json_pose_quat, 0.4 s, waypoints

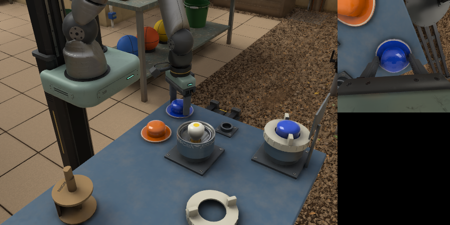R 404 61 24, 0 0 -100, -91 42 0, 72. Camera 893 -687 606, -48 67 -56, 82 58 -1
{"arm": {"position": [0.404, 0.061, 0.024], "rotation": [0.001, 0.537, -0.844, 0.002], "gripper": 0.072}}

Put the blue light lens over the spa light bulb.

{"arm": {"gripper": 0.064}}
